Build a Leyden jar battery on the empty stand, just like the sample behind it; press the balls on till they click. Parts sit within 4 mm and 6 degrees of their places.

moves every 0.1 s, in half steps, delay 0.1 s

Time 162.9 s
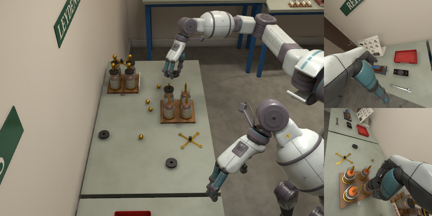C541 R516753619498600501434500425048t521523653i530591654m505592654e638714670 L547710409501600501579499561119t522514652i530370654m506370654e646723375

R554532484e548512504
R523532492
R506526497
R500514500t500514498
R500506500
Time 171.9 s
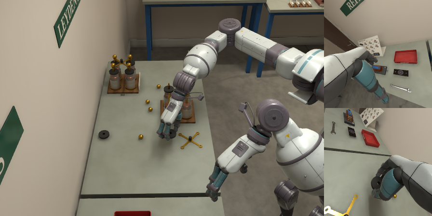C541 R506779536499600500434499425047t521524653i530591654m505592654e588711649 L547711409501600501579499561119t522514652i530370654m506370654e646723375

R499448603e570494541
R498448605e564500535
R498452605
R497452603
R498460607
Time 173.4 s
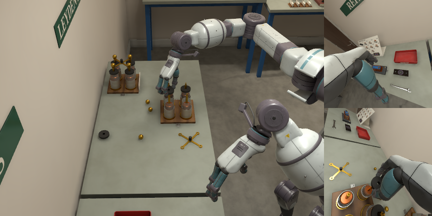C541 R505760592500600500434500425047t521524653i530591654m505592654e620711665 L547711409501600501579499561119t522514652i530370654m506370654e647722375

hold
hold
R503502500
R506504500
R506508500
R503512500
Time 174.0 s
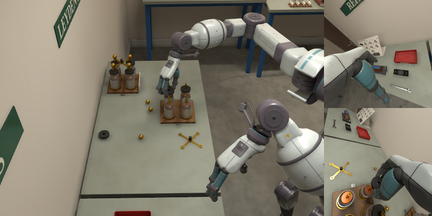C541 R506761592500600500434500425047t521524653i530591654m505592654e620711665 L547711409501600501579499561119t522514652i530370654m506370654e647722375

R500518500
R500522500
R500522500
R500520500
R500524500
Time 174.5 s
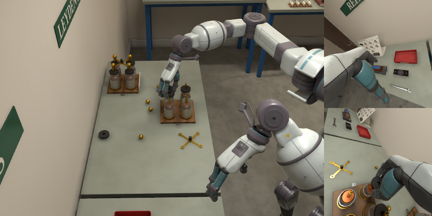C541 R506765592500600500434500425047t521524653i530591654m505592654e621710665 L547711409501600501579499561119t522514652i530370654m506370654e647722375

R500530500
R500532500e500508500
R500530500
R500524500
R500518500t500511499i500493499m501496499
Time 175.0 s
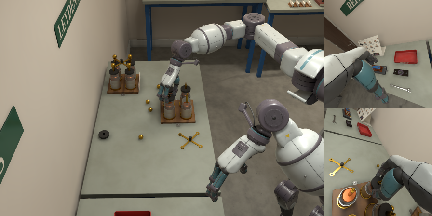C541 R506772592500600500434500425047t521524653i530591654m505592654e620711665 L547711409501600501579499561119t522514652i530370654m506370654e646723375

R501512501t500504500i500498500m500499500
R500508500t500499500i500501500m500501500
hold
Ri500501500m500501500
Rt500499500i500501500m500501500
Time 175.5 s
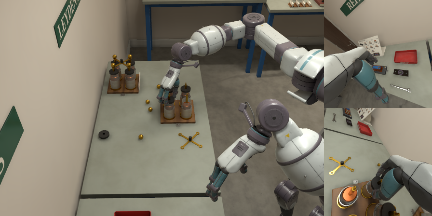C541 R506775592500600500434500425052t521521653i530593655m505593654e620711665 L547710409501600501579499561119t522514652i530370654m506370654e646723375

Rt500497500i500503500m500503500
Rt500495500i500506500m500505500
Ri500505500
Rt500501500i500501500m501500500
R500484500t501500500i500501500m501501500
R499460499
R483436494t500499500
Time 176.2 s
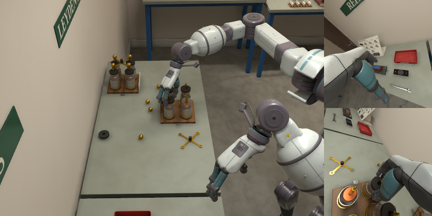C541 R506775592500600500434500425059t521519653i530598655m506597655e620711665 L547711409501600501579499561119t522514652i530370654m506370654e646723375

R459424484e459500486
R431436472e427502473
R407466461e405500461
R395496457e398502454
R392512457
